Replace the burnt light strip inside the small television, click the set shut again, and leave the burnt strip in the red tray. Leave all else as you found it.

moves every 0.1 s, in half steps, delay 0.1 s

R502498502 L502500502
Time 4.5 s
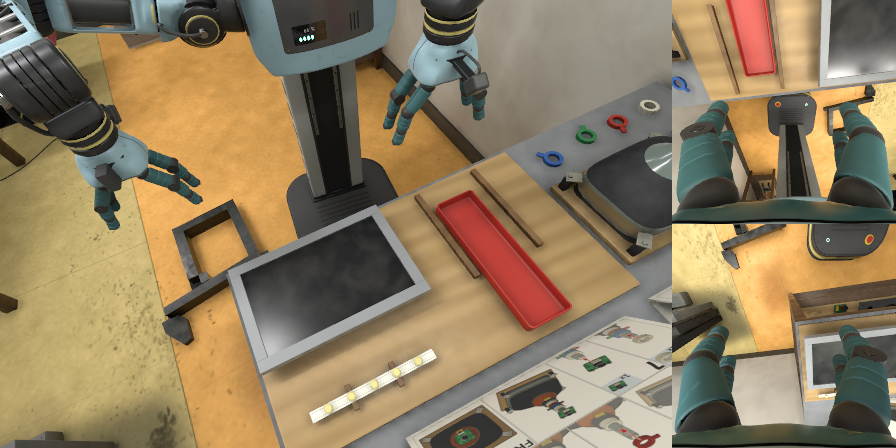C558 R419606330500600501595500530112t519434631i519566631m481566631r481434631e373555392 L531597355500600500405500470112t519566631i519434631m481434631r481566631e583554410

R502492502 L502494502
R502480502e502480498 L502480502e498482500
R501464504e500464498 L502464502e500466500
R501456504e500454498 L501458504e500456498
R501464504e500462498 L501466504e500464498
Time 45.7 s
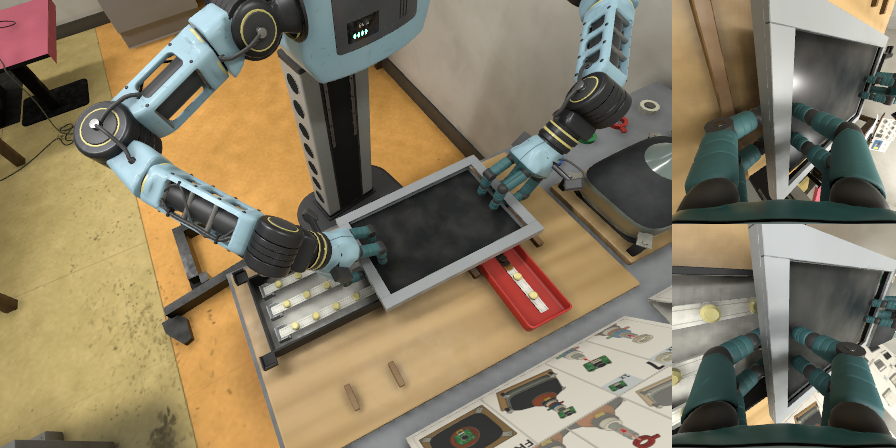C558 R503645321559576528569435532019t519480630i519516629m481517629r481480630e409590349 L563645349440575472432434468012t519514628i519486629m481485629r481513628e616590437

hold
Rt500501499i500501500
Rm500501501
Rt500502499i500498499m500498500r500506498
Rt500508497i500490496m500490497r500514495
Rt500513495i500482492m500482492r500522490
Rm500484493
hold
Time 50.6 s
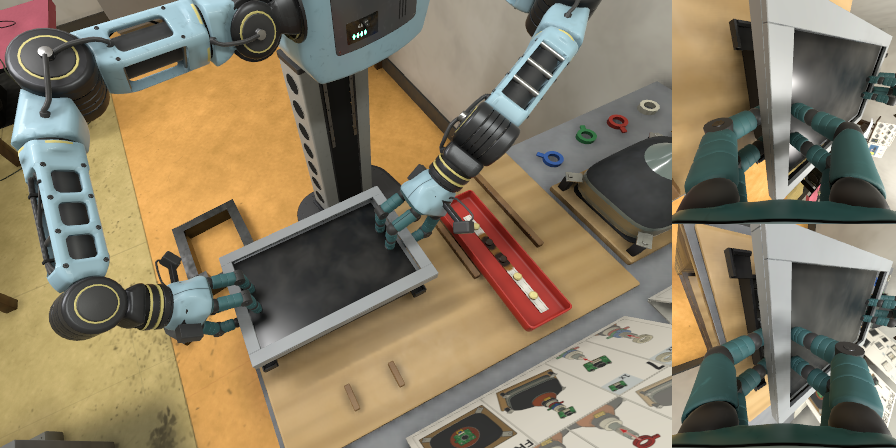C558 R453635297560575528568434531014t519483629i519513628m481514628r481484630e406563352 L513635325440575472432434468013t519514628i519485629m481484629r481513628e589586404

hold
hold
L501498504501500494500
hold
L501498504502500492500
R501496506
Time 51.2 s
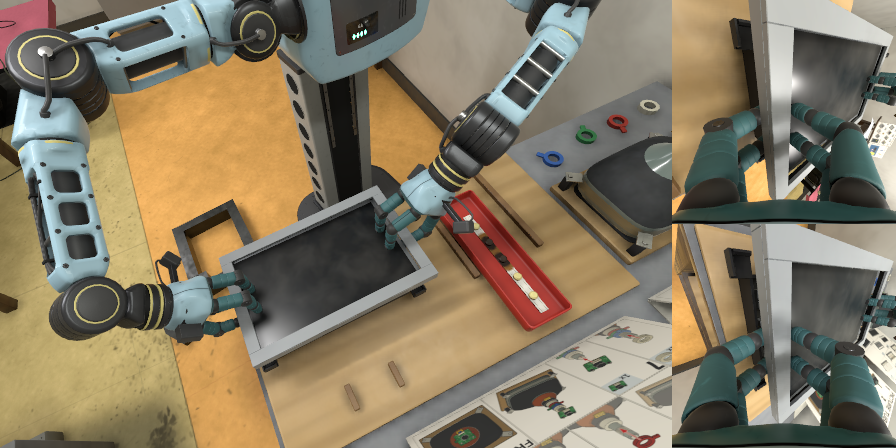C558 R453635297560575528568434531014t519483629i519513628m481514628r481484630e406563352 L513635325441576473431435468013t519514628i519485629m481484629r481513628e589585404

hold
R501496506496498507500
hold
hold
hold
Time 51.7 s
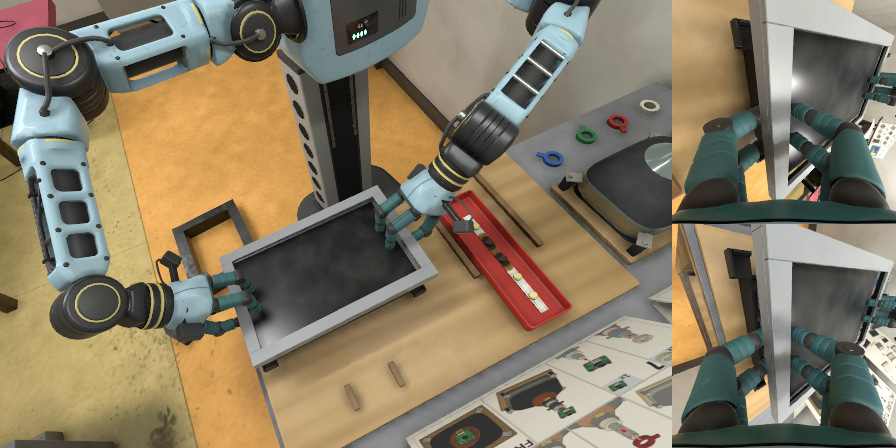C558 R453635297560575528568434532014t519483629i519513628m481513628r481483630e405563352 L513635325441576473431435468013t519514628i519485629m481484629r481513628e589585404

R499514506 L497514503
R496530507 L497530503
R496542507 L497542503
R497542505 L497542503
R499536506 L499536504
R501528506m500490497r500521489 L499528504
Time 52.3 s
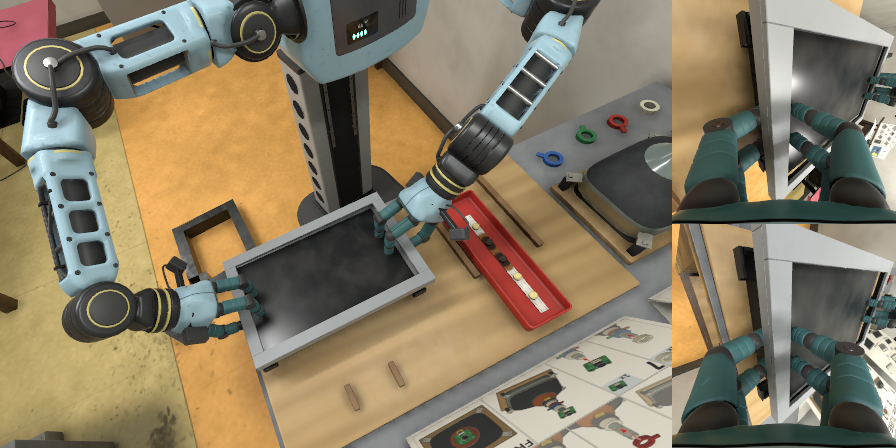C558 R453642298560575528568434532014t519483629i519513628m481513628r481483630e405568351 L513642325441576473431435468013t519514628i519484629m481484629r481513627e587589404

R501520506 L499522504
R501516506 L499518504
R501512506 L499512504
R499508506 L499508504t500496499i500521488
R499504506
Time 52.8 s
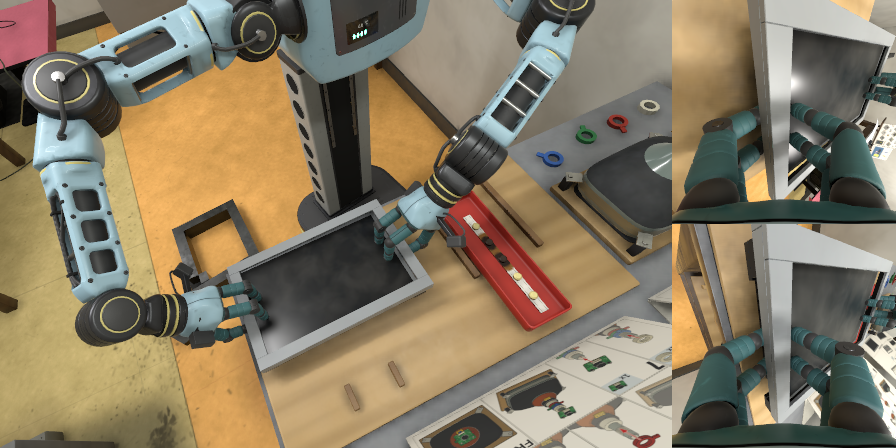C558 R453646298560575528568434532014t519483629i519513628m481513628r481483630e405571350 L513647326441576473431435468013t519514628i519484629m481484629r481513627e587591404

hold
hold
hold
R501500504499500504500t500509496i500490496m500492498r500516492 L500498502500500498500t500497500i500516492m500516492r500495500
Rt500503499i500496499m500497500r500506498 L500500502t500499500i500506498m500506498r500498500
R501500504t500499500i500501500m500501500r500499500 Lt500501500i500499500m500499500r500501500
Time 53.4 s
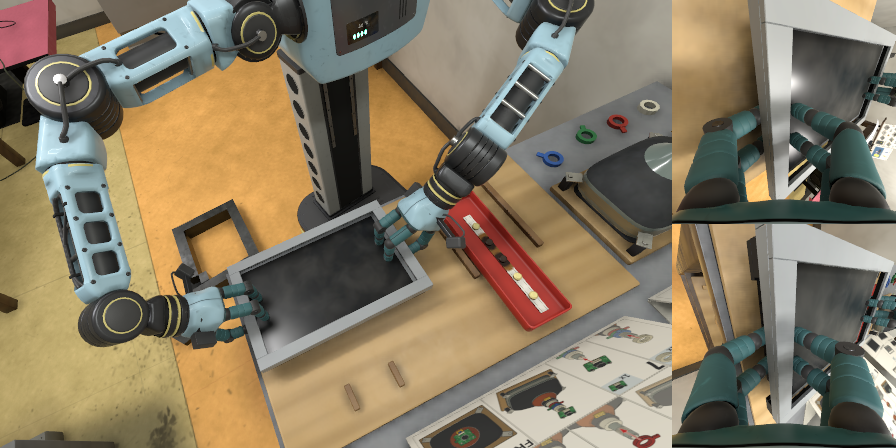C558 R453647298560575528568434531014t519483629i519513628m481513628r481483630e406572350 L513647326441576473431435468013t519514628i519484629m481484629r481513627e587592404

Rt500497500i500504500m500504500r500497500 Lt500504500i500497500m500497500r500503500
Rt500496500i500505501m500505501r500496500 Lt500505501i500496500m500496500r500505501
R499498504m500505501
Rm500503500 Lt500502500m500498500
Rt500498500i500505501m500505501r500497500 Lt500504501i500497501m500497501r500505502
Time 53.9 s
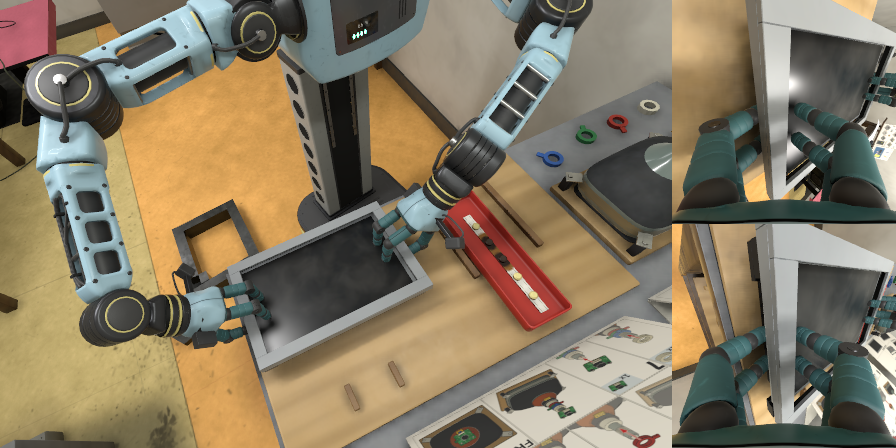C558 R453647298559576528569435532023t519478630i519518628m481518629r481478630e405571350 L512647325442577473431436468023t519518629i519480630m481479629r481517628e586591404

Rt500497501i500506502m500505502r500497501 Lt500505502i500496501m500497501r500506502
Rt500497501i500506502m500505502r500497501 Lt500505502i500496501m500496501r500506502
Ri500505502m500504502 Lt500504502m500497501r500505502
Rm500503501r500498500 Li500498500
Lt500502500
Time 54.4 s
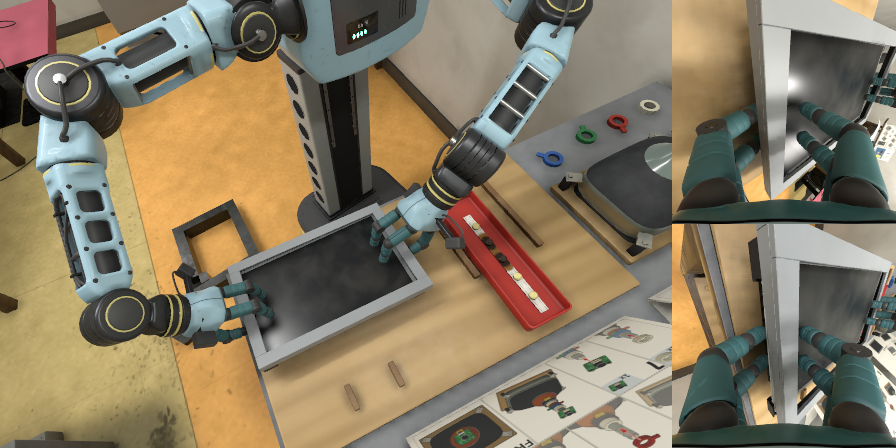C558 R453647298559576528569435532033t519475631i519524631m481524631r481475631e405571350 L512647325442577473430436468033t519525631i519476631m481475631r481524631e586591404

R501500504 L501500504m500499500r500502500
Rm500501500
R498500502t500499500 L503500505r500501500
R494498499 L505500503
R492498498 L507498504
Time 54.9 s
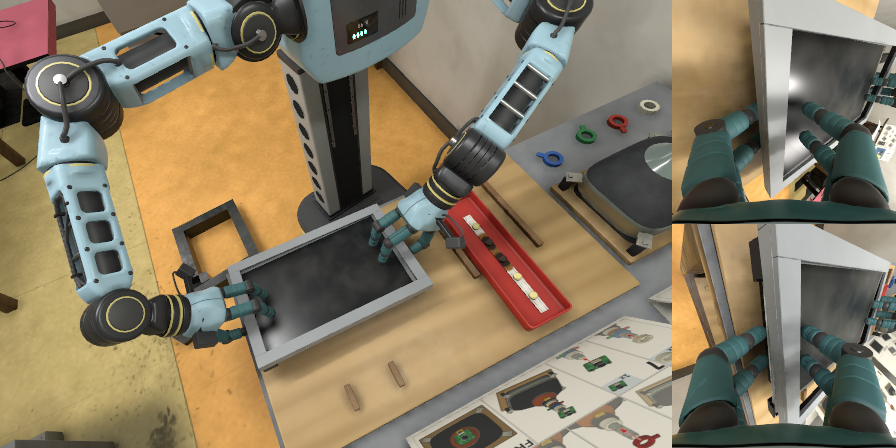C558 R452647298558576528569435532035t519474631i519525631m481526631r481474631e406572350 L513647326442577473430436468035t519526631i519475631m481474631r481526631e586591404

R492498498 L507498504
R493498496 L507498504
R491496496t500498500i500503500m500502500r500498500 L507498504t500502500i500497500m500498500r500502500
hold
R496498501i500502500m500502500 L505498505
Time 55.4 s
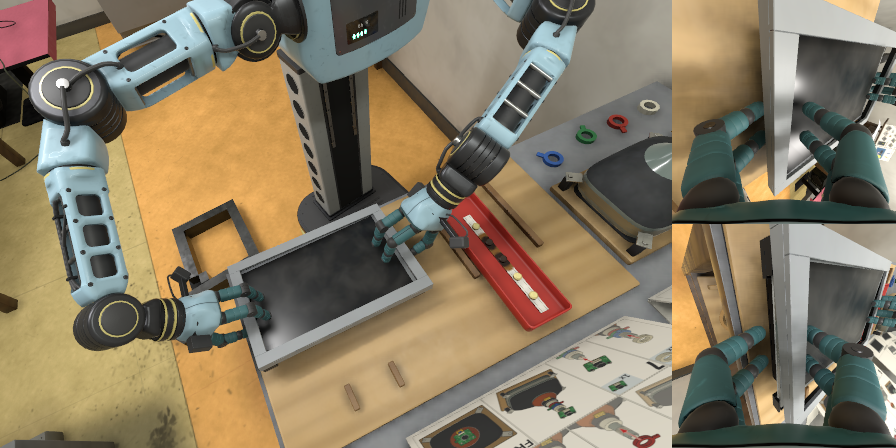C558 R450647296559576528569435532038t519472631i519527631m481527631r481473631e406573350 L514647326442577473430436468039t519528631i519473631m481473631r481527631e587591404

R488496499 L512496509
R479492495t500498500i500502500m500503500r500498500 L522492513t500502500i500498500m500497500r500503500
R473488492 L527488516
R473486492r500498500 L529486517m500498500r500502500
R475484492 L526484514
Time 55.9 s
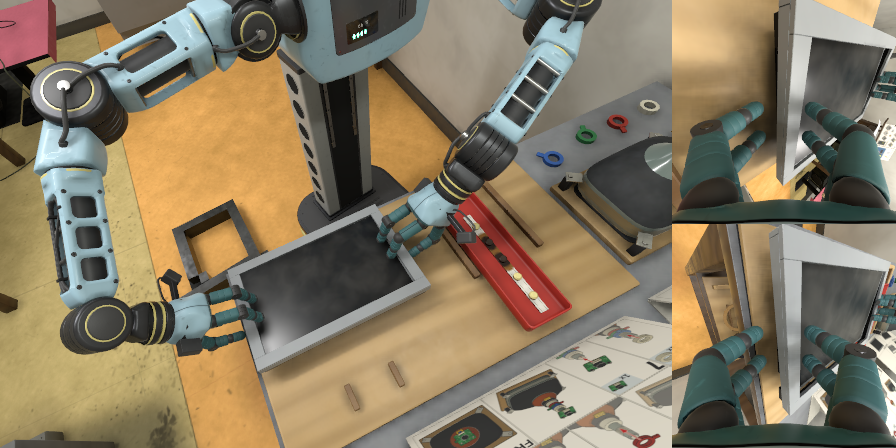C558 R447646295559576528569435532042t519471631i519529631m481530631r481471631e406574350 L518646328442577473430436467043t519530631i519471631m481470631r481530631e591591407

R481484494 L520486511
R486488497 L515488507
R492492498
L505496505
hold
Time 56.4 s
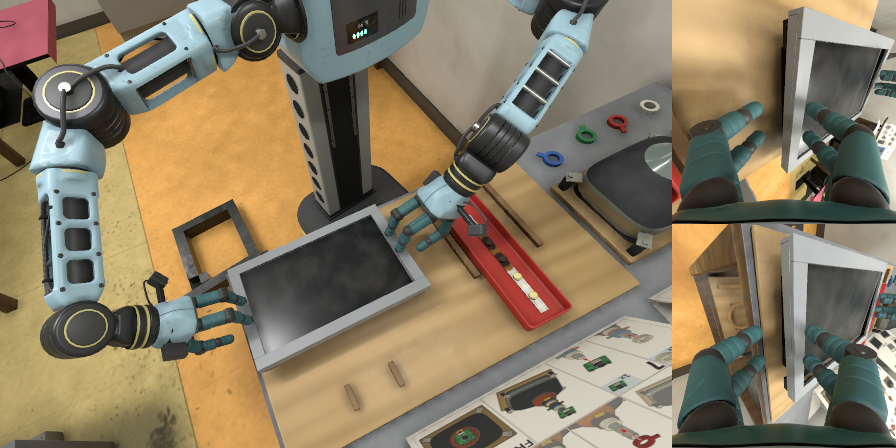C558 R444644293559576527569435532043t519470631i519529631m481530631r481470631e406575350 L521644329442577473430436468043t519530631i519470631m481470631r481530631e594590408

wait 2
L500498502
hold
R501500504 L500502502
R501506504 L502508502
R501510504 L502512502
R500512502 L502512502
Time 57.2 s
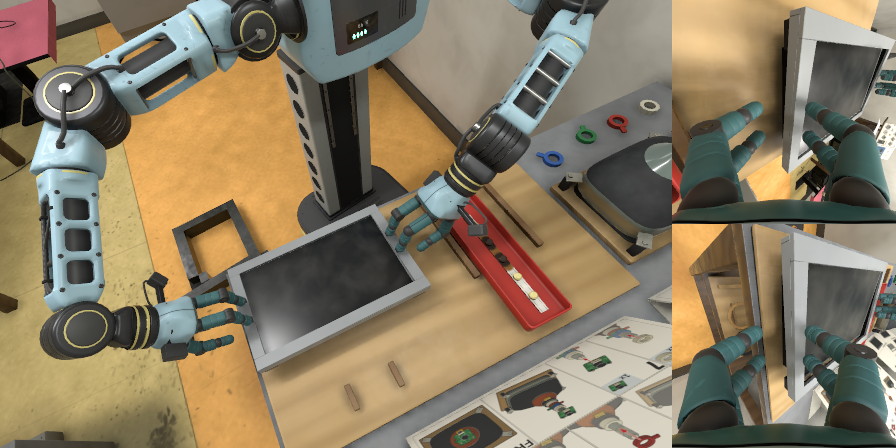C558 R444645293559576528569435532043t519470631i519529631m481530631r481470631e406576350 L521645329442577473430436468043t519530631i519470631m481470631r481530631e594590408

R500508500 L502508500
R502504498 L503504497
R505502497m500499500 L503502495
R505500495 L504502493
R505500495 L504502493
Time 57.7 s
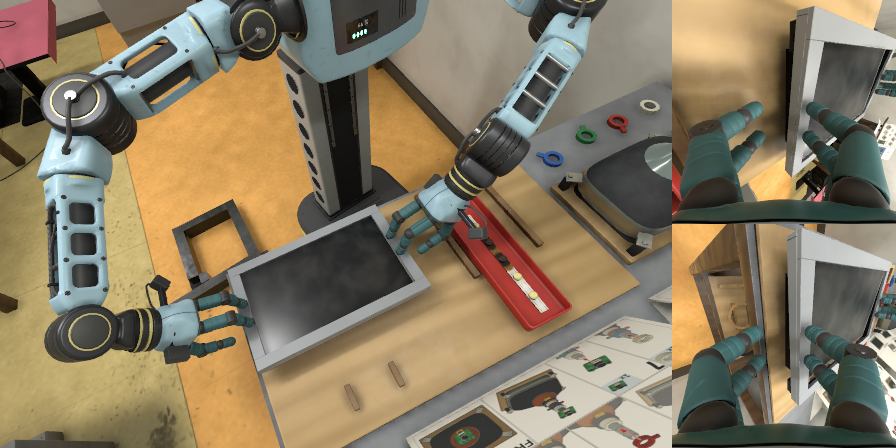C558 R444646292559576528569435532043t519470631i519530631m481531631r481470631e406579349 L522646328442577473430436468043t519530631i519470631m481470631r481530631e593591408

R503498497 L503498497
hold
R502498502
R502498502
hold
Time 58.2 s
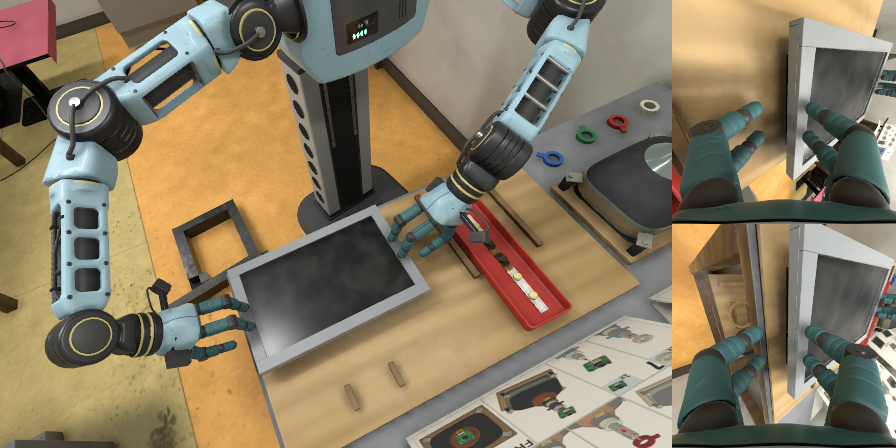C558 R444647291558576528569435532043t519470631i519530631m481530631r481470631e407581349 L522646327442577473430436468043t519530631i519470631m481470631r481530631e592591408

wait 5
L501498504
hold
hold
L502498502
hold
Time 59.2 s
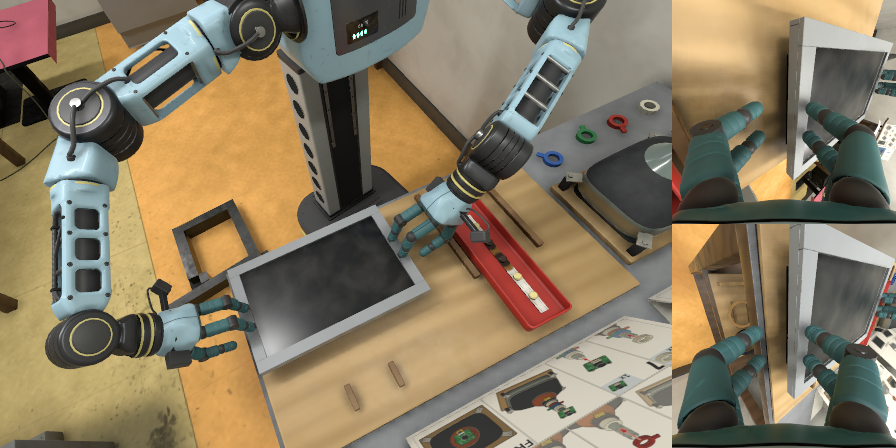C558 R445647291559576528569435532043t519470631i519530631m481530631r481470631e407581349 L522646327442577473430436468043t519530631i519470631m481470631r481530631e593591408

hold
R498500510 L498500508
R496500516 L495502513
R494504517 L494504515
R494506515 L495506513
R498508510 L498508510
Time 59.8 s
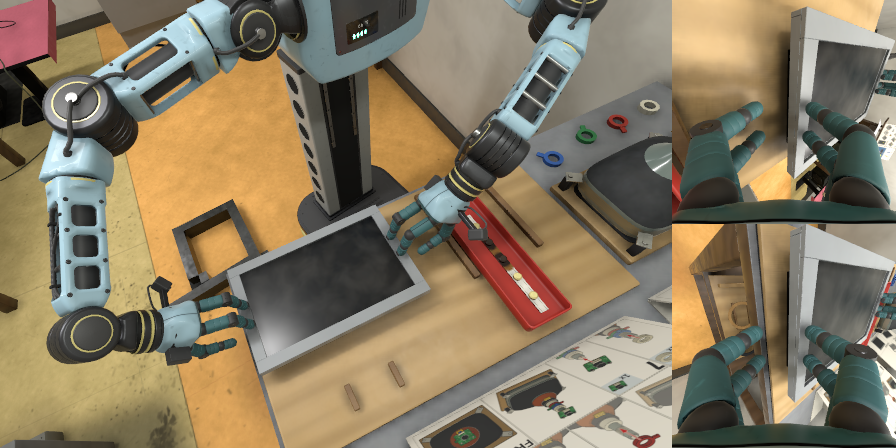C558 R444647293559576527569435532043t519470631i519530631m481530631r481470631e406578350 L522647329442577473430436468043t519530631i519470631m481470631r481530631e593591408

R499510506 L501510506
R499512506 L501512504
R499514506 L499514504500500500500
Lr500498500
R501512504i500497500m500497500 Lt500496499i500505499m500505499r500494499
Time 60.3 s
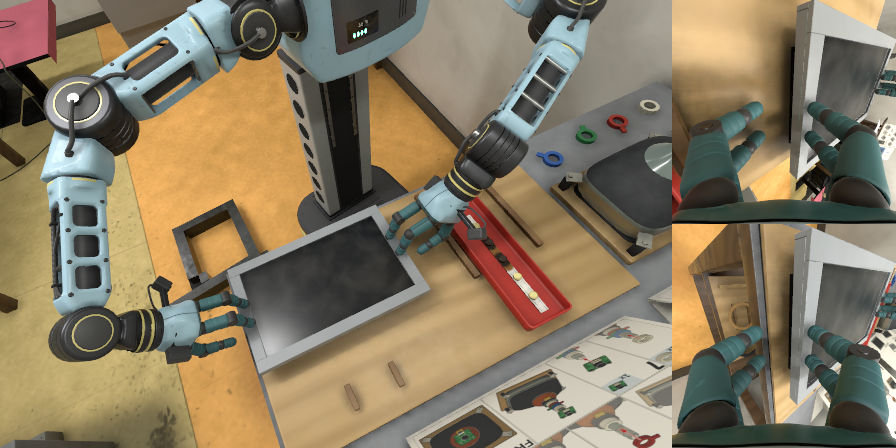C558 R443648293559576527569435532046t519470631i519533631m481533631r481470631e406579350 L522648329441576472431435468046t519532631i519470631m481470631r481533631e594592409

Ri500496500m500496500 Lt500493499i500509499m500509499r500490499
Ri500495500
Rm500495500 L500508502m500505499
Ri500494500m500494500
R501496504t500487500i500508501m500508501r500487500 L501496504t500497500i500499500m500500499r500496500
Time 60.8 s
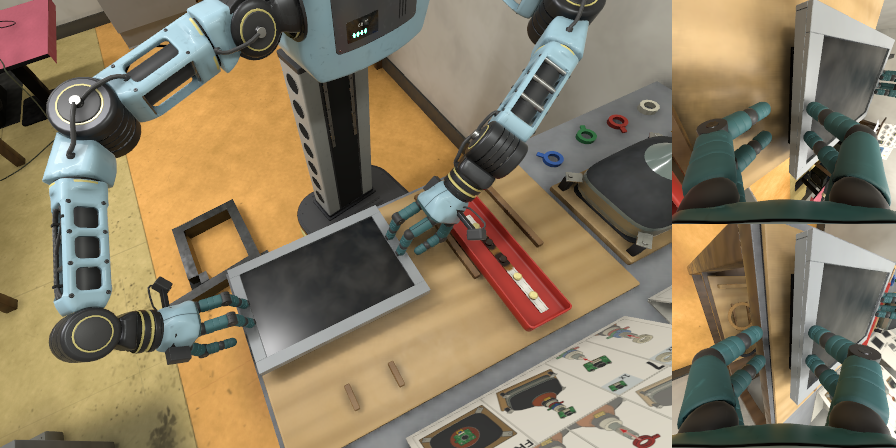C558 R443648293560575527568434532046t519470631i519533631m481533631r481470631e407580350 L521648329441576472431435468036t519531630i519479630m481479630r481531631e593592409

R499474504i500510500m500510500 L503474505t500501500m500498500r500501500
R494442501t500490500i500511500m500511500 L508444508t500503500i500496500m500496501r500503500
R484408496i500506500m500506500 L518410512t500505500i500493500m500493501r500505500e525448506
R477394495i500502500m500502500 L527396516t500512500i500481501m500481501r500513500e530442511
R471394493 L531396517t500510500r500510500
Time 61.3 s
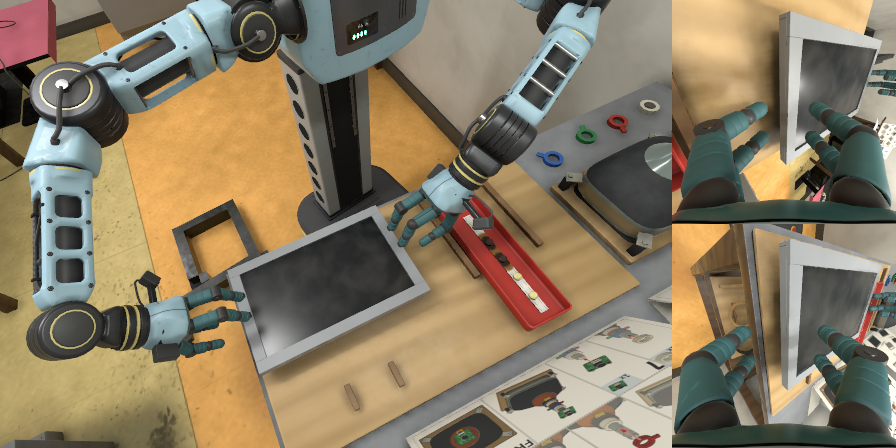C558 R441637292558576527569436532070t519457631i519543631m481543631r481458631e406571350 L524637331442577472431436468050t519537631i519470630m481470630r481536631e598585410

R473412492 L527412514i500487500m500487500
R480436496 L520436511i500494500m500494500
R488462499 L512460509i500497500
R494478501 L507478506
R497488503 L503488505m500499500
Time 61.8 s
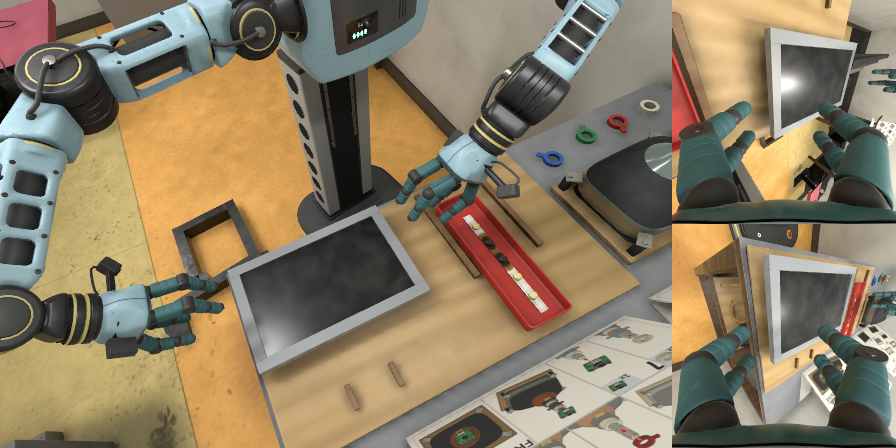C558 R437624290559576527569435532070t519457631i519543631m481543631r481458631e406568351 L528624332442577473431436468069t519543631i519458631m481458631r481543631e601579412

hold
hold
hold
hold
hold
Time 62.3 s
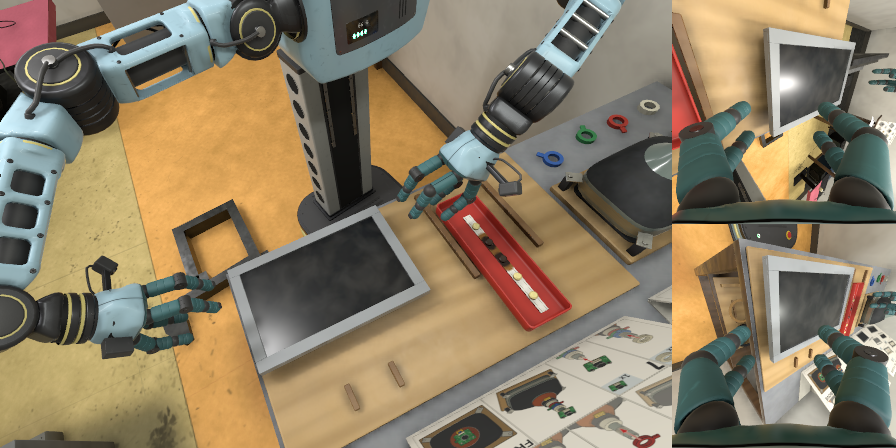C558 R437623290559576528569435532070t519457631i519543631m481543631r481458631e406568351 L528623332442577473431436468069t519543631i519458631m481458631r481543631e601579412

hold
hold
hold
hold
hold
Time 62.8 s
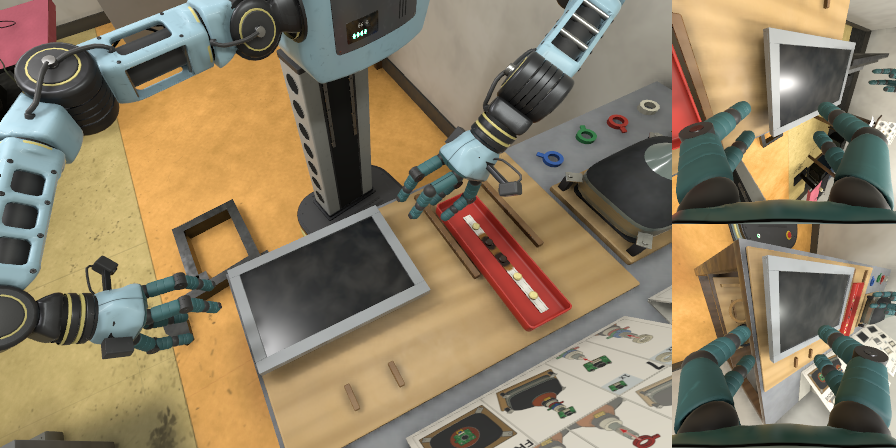C558 R437623290559576528569435532070t519457631i519543631m481543631r481458631e406568351 L528623332442577473431436468069t519543631i519458631m481458631r481543631e601579412

done
